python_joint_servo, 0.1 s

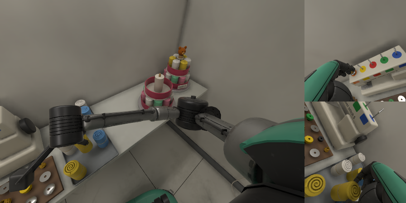R joints 64 13 -74 116 27 -92 41, 396 104 126, 14 -16 -98, 75 66 0, 25, tips 15 19 124, 15 73 125, 6 43 70, -10 41 62, -22 40 56. L joints 113 105 -71 133 79 -97 54, 353 418 340, 1 0 -100, -86 -51 -1, 96, tips 15 12 123, 21 -106 124, 4 -106 125, -13 -107 122, -28 -104 102. Torso joints 239. Base. Head -24 39. Camera 134 -35 512, 62 -32 -72, -40 -91 5
right.servo_j([1.117, 0.231, -1.294, 2.030, 0.478, -1.607, 0.718])
right.gripper.move(0.025)
right.move_thumb(0.015, 0.019, 0.124)
right.move_index(0.015, 0.073, 0.125)
right.move_middle(0.006, 0.043, 0.070)
right.move_ring(-0.010, 0.041, 0.062)
right.move_little(-0.022, 0.040, 0.056)
left.servo_j([1.979, 1.834, -1.237, 2.326, 1.380, -1.692, 0.938])
left.gripper.move(0.096)
left.move_thumb(0.015, 0.012, 0.123)
left.move_index(0.021, -0.106, 0.124)
left.move_middle(0.004, -0.106, 0.125)
left.move_ring(-0.013, -0.107, 0.122)
left.move_little(-0.028, -0.104, 0.102)
torso.move(0.239)
base.move(0.000, 0.000, 0.000)
head.move(-0.417, 0.681)

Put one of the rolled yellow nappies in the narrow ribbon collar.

right.servo_j([1.197, 0.224, -1.198, 2.070, 0.596, -1.699, 0.690])
right.gripper.move(0.010)
right.move_thumb(0.015, 0.022, 0.123)
right.move_index(0.015, 0.070, 0.125)
right.move_ring(-0.010, 0.041, 0.061)
right.move_little(-0.021, 0.040, 0.056)
left.servo_j([1.977, 1.834, -1.239, 2.328, 1.378, -1.690, 0.940])
torso.move(0.240)
